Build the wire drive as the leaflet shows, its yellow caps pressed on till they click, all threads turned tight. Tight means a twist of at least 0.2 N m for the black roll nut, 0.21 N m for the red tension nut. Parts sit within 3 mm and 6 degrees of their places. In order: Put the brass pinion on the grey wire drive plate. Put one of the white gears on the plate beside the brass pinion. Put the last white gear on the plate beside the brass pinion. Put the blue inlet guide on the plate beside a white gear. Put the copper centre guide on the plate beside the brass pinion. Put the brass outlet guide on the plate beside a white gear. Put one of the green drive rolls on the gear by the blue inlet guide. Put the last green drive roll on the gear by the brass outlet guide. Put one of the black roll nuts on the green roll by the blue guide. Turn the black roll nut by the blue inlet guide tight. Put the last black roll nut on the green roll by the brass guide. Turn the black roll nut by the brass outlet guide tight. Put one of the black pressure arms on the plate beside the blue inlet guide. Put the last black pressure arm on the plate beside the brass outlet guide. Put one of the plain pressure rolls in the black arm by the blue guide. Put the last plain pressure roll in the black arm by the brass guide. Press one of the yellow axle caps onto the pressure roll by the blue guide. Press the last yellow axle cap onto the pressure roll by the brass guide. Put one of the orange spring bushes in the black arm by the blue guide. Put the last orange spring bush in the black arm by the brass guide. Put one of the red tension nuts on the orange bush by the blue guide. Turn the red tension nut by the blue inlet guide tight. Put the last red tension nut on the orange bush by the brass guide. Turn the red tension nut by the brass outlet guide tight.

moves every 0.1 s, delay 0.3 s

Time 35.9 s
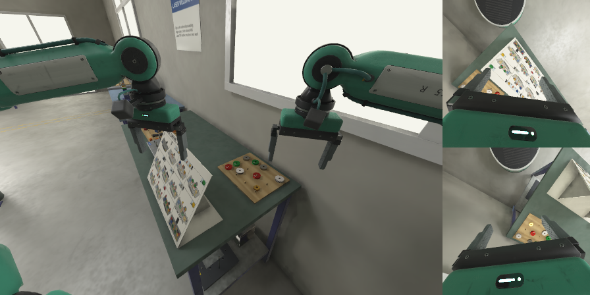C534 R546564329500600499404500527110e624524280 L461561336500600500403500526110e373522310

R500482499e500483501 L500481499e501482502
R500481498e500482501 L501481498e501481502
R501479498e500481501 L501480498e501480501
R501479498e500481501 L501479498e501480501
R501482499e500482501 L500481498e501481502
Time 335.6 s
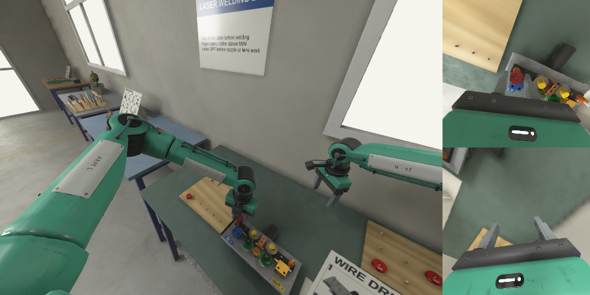C534 R598626353501600500490500599078e639545273 L517648344499600500588501452033e433553347

L500487499
L498477500500499499500
L489476506500494499500
L480482512499488500500e480489497
L474493517499484500500
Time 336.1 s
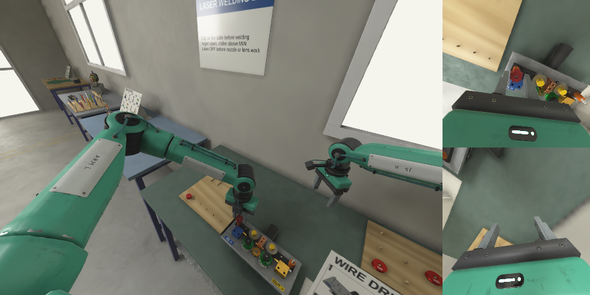C534 R598626353501600500490500599078e639545273 L517644344500600500588500452033e433552347

L471502520500483500500
L469507521500483501500
L470506521500483500500
L470506520500482500500e479503495
L470506520500482500503
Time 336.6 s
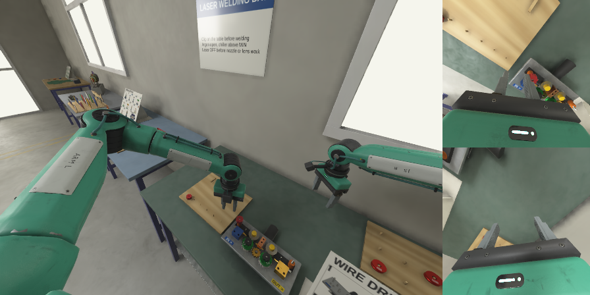C534 R598627353501600500490500599078e639546273 L505641353501600500597499476033e421549345

L471506520501483500500
L470507520500483501500
L470507521500483501500
L470507521500483500500e486505495
L471506520500483500500e487504495
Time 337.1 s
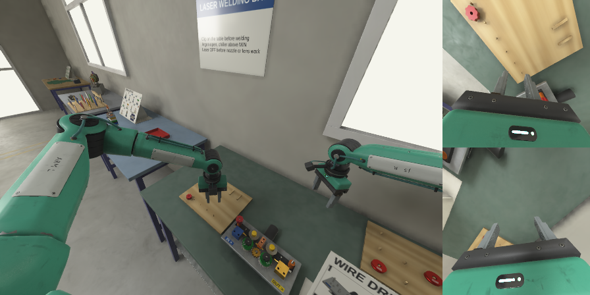C534 R598627353501600500490500599078e639546273 L489645365501600500600499510036e408551342

L471505520501483500500e488503495
L471506521501482500500
L471506521500482500500
L470506520500483500500
L471507519500484500503
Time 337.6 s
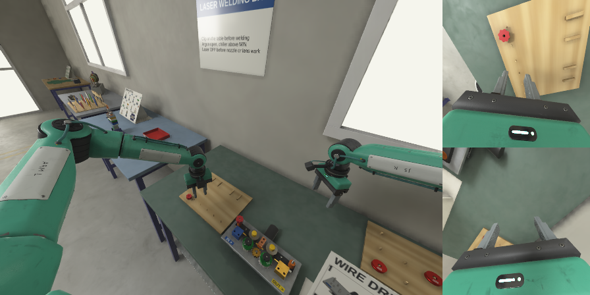C534 R598627353501600500490500599078e639546273 L473649377500600500591500542036e399553339

L477512516500486500500
L484515511500488501500e503507502
L492513505501493501500e505506503
L498510501501498500500e505506503
hold
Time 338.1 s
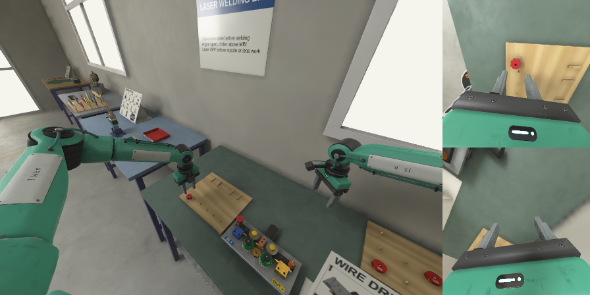C534 R598627353501600500490500599078e639546273 L459654387501600500574500567039e393557336

hold
hold
L500499499
hold
hold
hold
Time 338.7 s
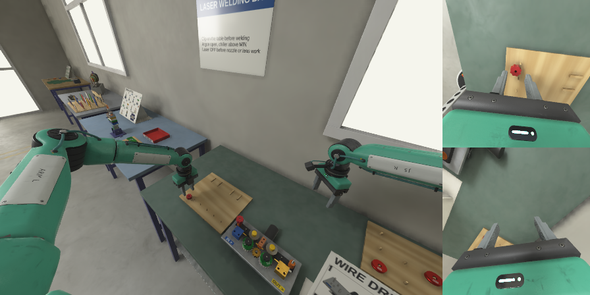C534 R598627353501600500490500599078e639546273 L457658389500600500571500570039e393559336

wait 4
L501499499
hold
hold
hold
L500507498
L500515497
L500518497
L500516499
L500512499500499500500
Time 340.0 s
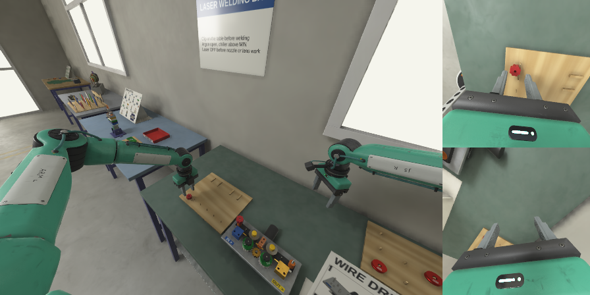C534 R598627353501600500490500599078e639546273 L458659389500600500571500570039e394559337

L500509498
L500504498500500500500
hold
L500499499
L500499499500500500477
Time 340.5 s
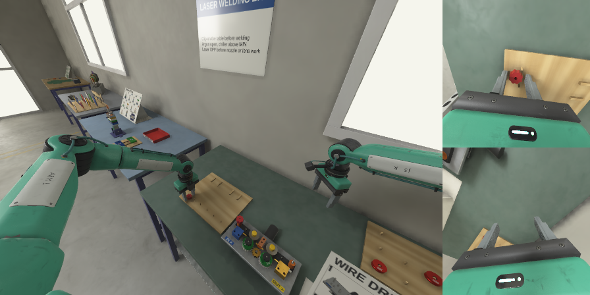C534 R598627353501600500490500599078e639546273 L458668388500600500571500571039e395564337

hold
hold
hold
L500497499
L500487499e501492501
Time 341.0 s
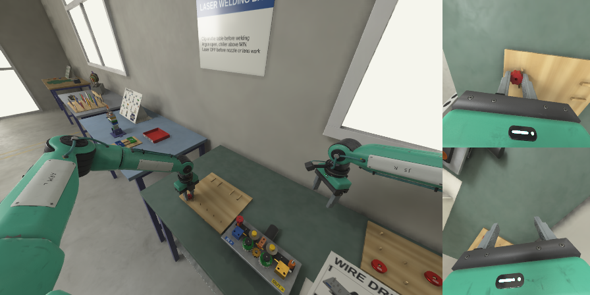C534 R598627353501600500490500599078e639546273 L458668388500600500571500571025e396564337

L500474498e498486499
L503462496e495482497
L509457492e496481497
L520462483e504482501
L530472475
L536482470500501501500
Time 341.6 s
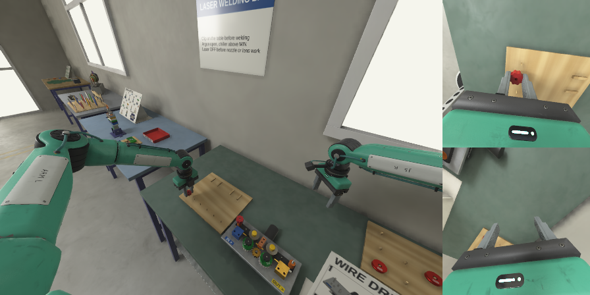C534 R598627353501600500490500599078e639546273 L458658387500600500571500571025e393558336

L538489468
L539494467e523495510
L539496467e527495511
L539496467499501500500e529496511
L539496467e531499511
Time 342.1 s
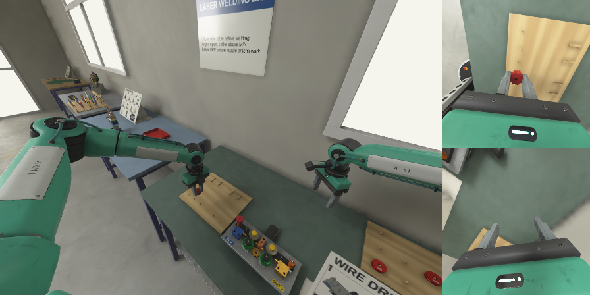C534 R598627353501600500490500599078e639546273 L474645375499600500571500570025e397551338

L539497467e532499510
L539497468e533498509
L539496468e534498508
L539496467e537499507
L538497467500501500500e539501506
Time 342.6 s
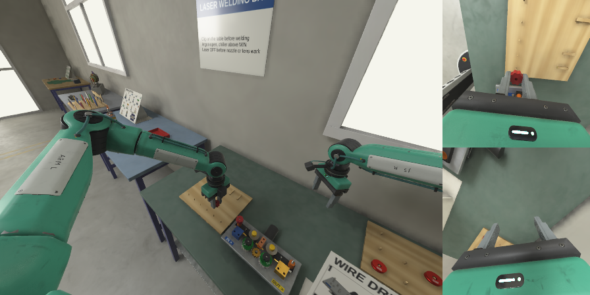C534 R598627353501600500490500599078e639546273 L496643357499600500572501570025e413548343

L538497468e539503505
L539496468e540502503
L539496468e541502501
L538497468500501499500e543501498
L538497468
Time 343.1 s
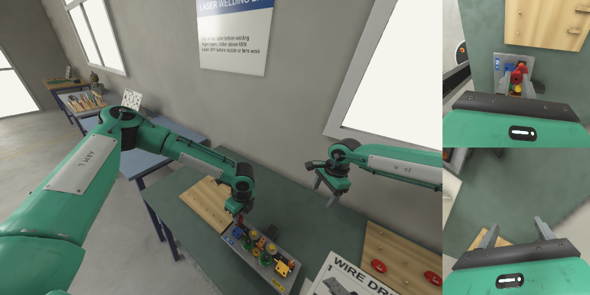C534 R598627353501600500490500599078e639546273 L518642339499600500572501569025e434548347

L538496467
L538496468
L536497469e543503490
L534498471500501500500
L527503477
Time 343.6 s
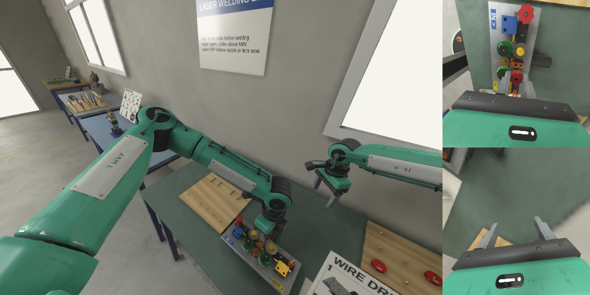C534 R598627353501600500490500599078e639545273 L540640322500600500573500568025e458548345

L518509483
L508511492
L501509497
L498505500
hold
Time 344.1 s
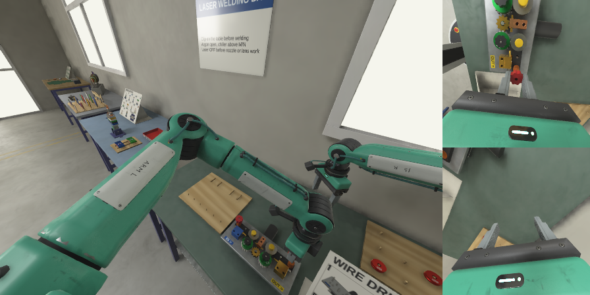C533 R598627353500600500490500599078e638546273 L556641308499600500574500568025e477551340

hold
hold
hold
hold
L497499500
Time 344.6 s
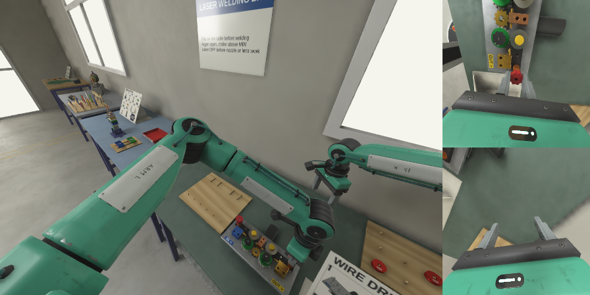C534 R598627353501600500490500599078e639546273 L557644308500600500574500568025e478553340

hold
hold
L499499499
hold
hold
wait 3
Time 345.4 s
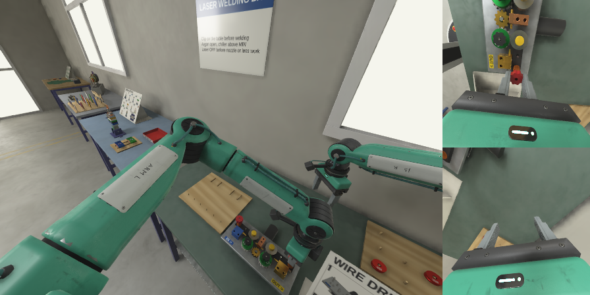C534 R598627353501600500490500599078e638546273 L557644308500600500574500568025e477553340

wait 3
L499500498
L499502498
L499504499
L499505500
L499505499
L499504499
L499504499
L499503499
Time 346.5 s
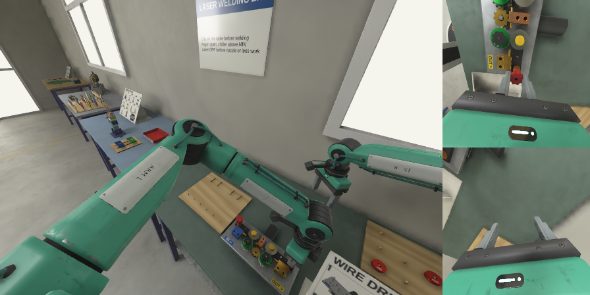C534 R598627353501600500490500599078e638546273 L557646308500600500574500568025e478554340

hold
L498500500
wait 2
L498500500500520500500e500499500
L498500500500541500500
L499500500500548500500
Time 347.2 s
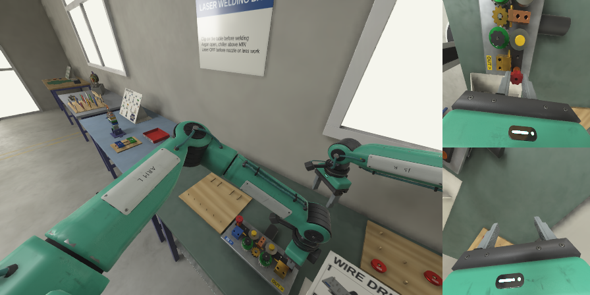C533 R598627353501600500490500599078e638546273 L557648308500600500574500568025e478556340

L499500500500549499500e500502500
L499500500500549499500
L499500500500545499500
L499500500500528499500
L499500500500510499510
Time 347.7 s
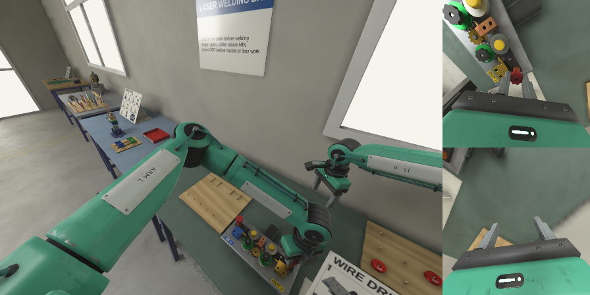C533 R598627353501600500490500599078e639546273 L557648308500600500600500507025e479556340

L499500500500502499509
hold
hold
L499498499500496500500
L499498499500478500500e500498500
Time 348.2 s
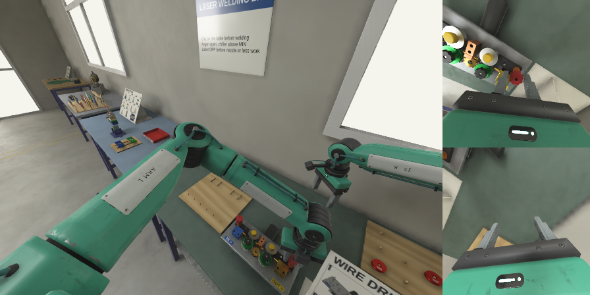C534 R598627353501600500490500599078e638545273 L557648308499600500593501464034e478556340

L499499499500459500500
L499500499500451500500e500499500
L499500499500449500500
L499499499500449501500e502498499
L498499499500449501500
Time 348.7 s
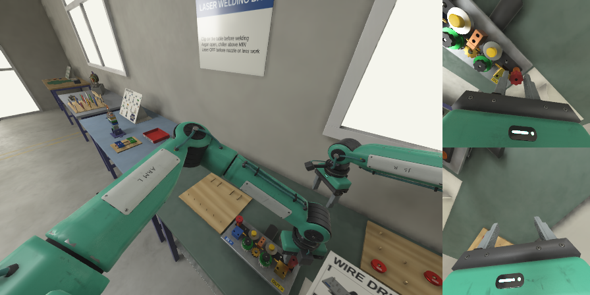C534 R598627353501600500490500599078e638546273 L557649308500600500600500496034e478556340

L499498499500449500500
L499499499500452500500e500499500
L498499499500470500500
hold
L499499499500499500500
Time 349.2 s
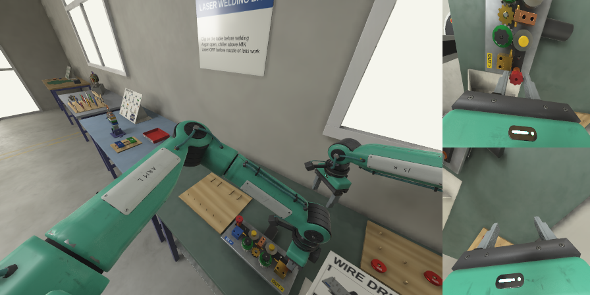C534 R598627353501600500490500599078e638546273 L557649308500600500559500581034e478555340

L499499500500500500482
hold
hold
hold
L499500499500504500500
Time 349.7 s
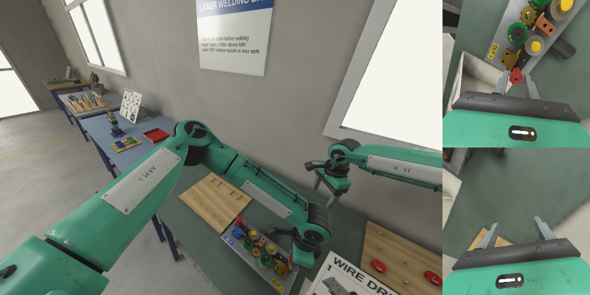C534 R598627353501600500490500599078e638546273 L557649308500600500536500593031e479555340

L499500499500522500500
L499500499500541500500e500502500
L499500499500550499500
L499500499500552499500
L499500499500552499500e501503500
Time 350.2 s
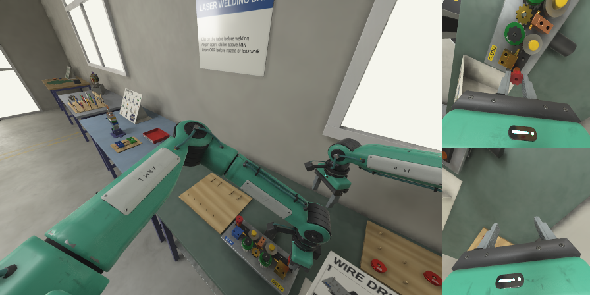C534 R598627353501600500490500599078e639546273 L557649308500600500549500587025e479555340

L499500499500551499500
L499500499500551499500
L499499499500548499500e498504501
L499499499500530499500
L499499499500510499510
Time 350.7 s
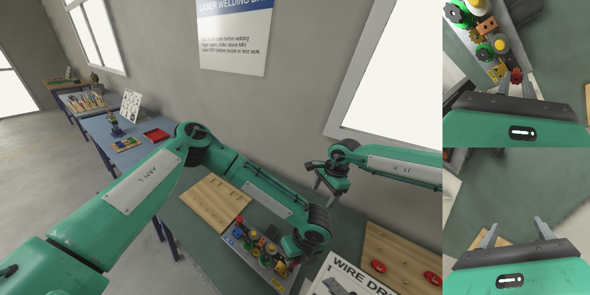C534 R598627353501600500490500599078e639546273 L557649308499600500600501509025e479556340

L499499499500501499509
hold
hold
L499499499500496499500
L499499499500478500500
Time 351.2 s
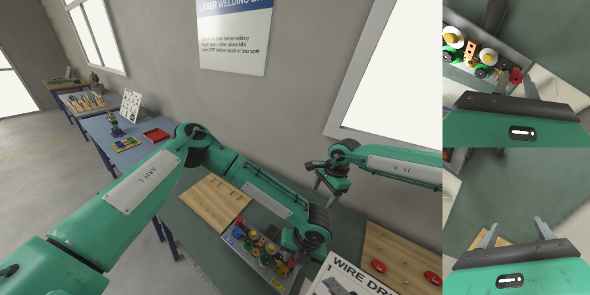C534 R598627353501600500490500599078e638546273 L557649308499600500593501464035e478556340

L499499500500459500500e500500500
L499500500500451500500
L498499499500449500500e500500500
L498499499500449500500e502498499
L499499499499449501500
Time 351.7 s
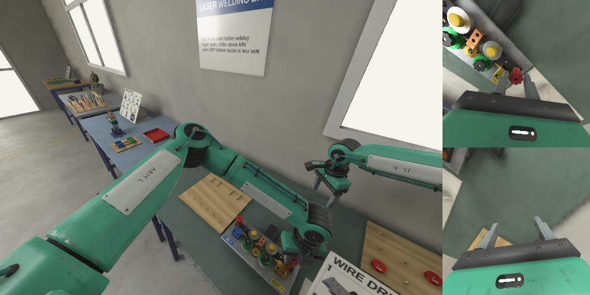C534 R598627353501600500490500599078e638546273 L557649308500600500600500496034e478556340

L499499499499449501500e500500500
L499499499500452500500
L499499499501470500500
L498499499500490500500
hold
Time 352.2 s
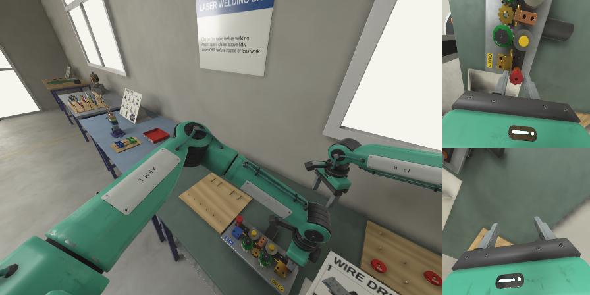C534 R598627353501600500490500599078e638546273 L557649308500600499559501581034e478555340

L499500500500500500482
hold
L499499499
hold
hold
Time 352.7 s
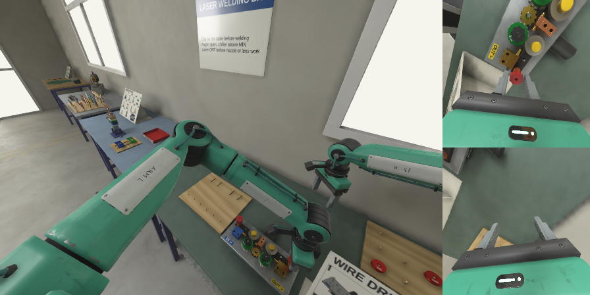C534 R598627353501600500490500599078e639546273 L557649308500600500536500593026e479555340

hold
L499499499500522500500e500500500
L499499499500544499500
L499499499500551499500e498502501
L499499499500551499500
L499499499500552499500
L499499499500552499500e498502501
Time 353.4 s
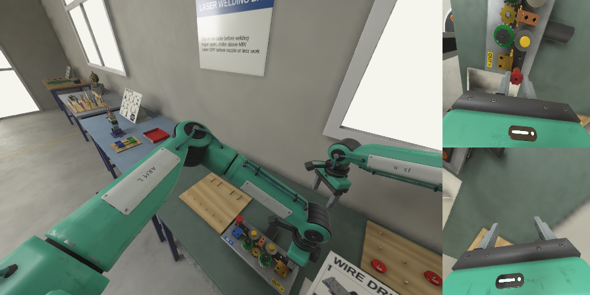C534 R598627353501600500490500599078e638546273 L557649308500600499571501570025e478555340

L499499499500551498500
L499499499500547498500
L499499499500530499500e498502501
L499499499499511499510
L499499499499501499509
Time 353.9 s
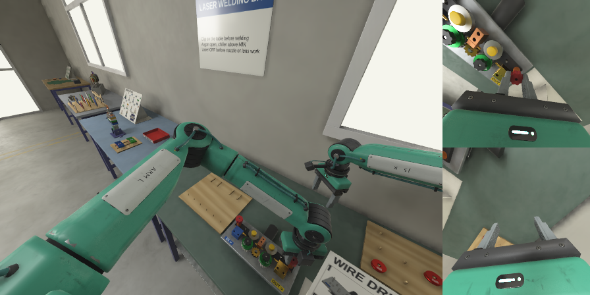C534 R598627353501600500490500599078e638546273 L557649308499600500598501480025e478556340

hold
hold
L499499499500497499500
L499499499500478500500
L498499500500459501500e502498499
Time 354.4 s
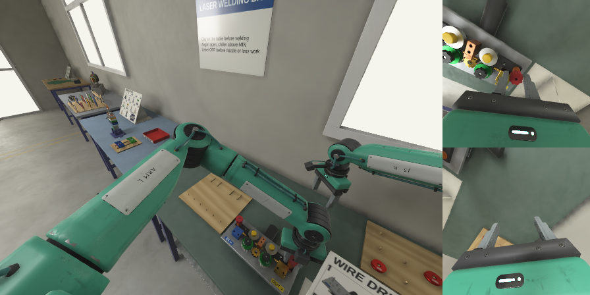C534 R598627353501600500490500599078e638546273 L557649308500600499593500464034e478557340

L499499500500451501500
L499499499500449500500
L499499499501448500500e500499500
L498499499500449501500
L498499499500449501500e502498499
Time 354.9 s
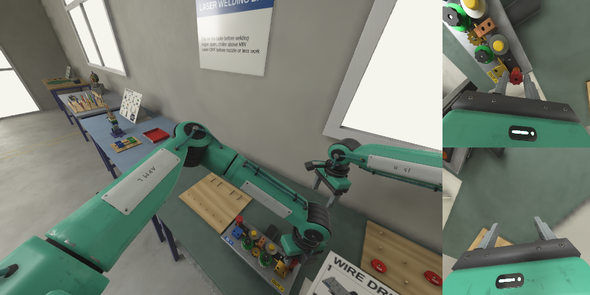C534 R598627353501600500490500599078e638546273 L557649308500600499597500524034e478556340

L499499499500452501500
L499499499500471500500
L499500499500490500500
hold
L499499500500500500482
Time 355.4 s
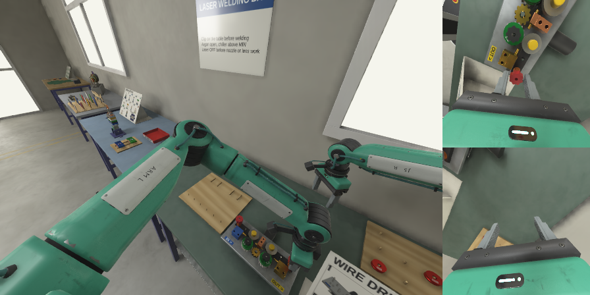C534 R598627353501600500490500599078e638546273 L557649307500600500540500592034e479555340

hold
L498499499
hold
L498499499500504500500
L498499499500522499500e500501500
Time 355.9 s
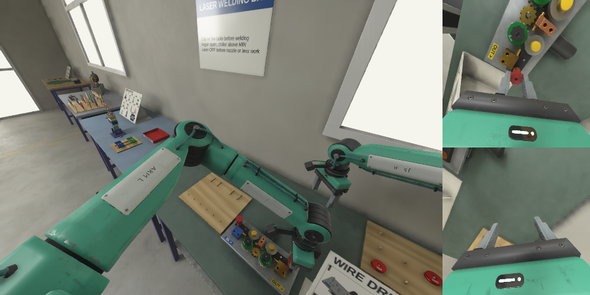C534 R598627353501600500490500599078e638546273 L557649308500600500536500593025e479555340

L499499499500541499500
L499499499500550499500e498502501
L499499500500552499500
L499499500500551499500
L499499500500551499500e498502501
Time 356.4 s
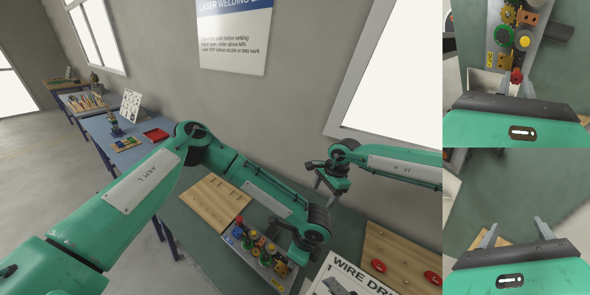C534 R598627353501600500490500599078e638545273 L557648308500600500571500570025e478555340

L499499500500551499500
L499499500500548498500
L499499500500529499500e498502501
L499499500500510499510
L499499500500502499509
